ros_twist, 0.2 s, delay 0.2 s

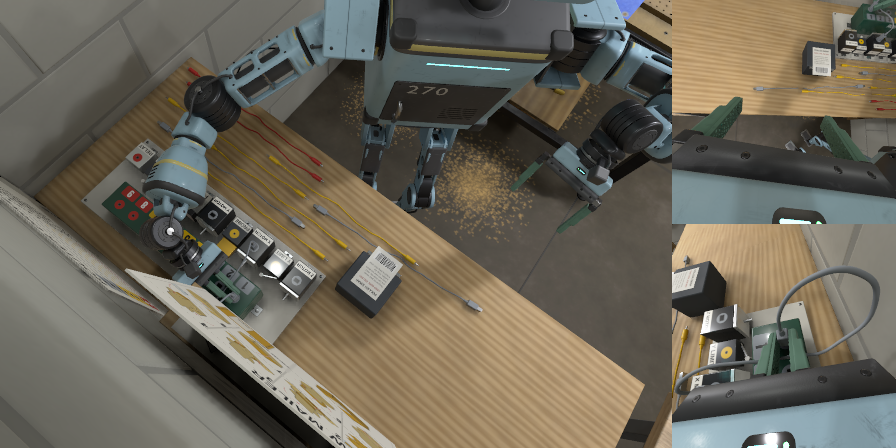R 546 -476 108, 47 64 -61, 81 -59 1, 14. L 383 155 329, 41 -42 -81, -72 -70 -1, 110. Base. Camera 725 -305 1140, -33 6 -94, -3 100 7

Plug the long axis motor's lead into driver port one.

right_twist: {linear: {x: 0.000, y: 0.000, z: 0.000}, angular: {x: 0.00, y: 0.00, z: 0.00}}
right_gripper: {position: 0.028}
left_twist: {linear: {x: 0.000, y: 0.000, z: 0.000}, angular: {x: 0.00, y: 0.00, z: 0.00}}
left_gripper: {position: 0.110}
cmd_vel: {linear: {x: 0.000, y: 0.000}, angular: {z: 0.00}}
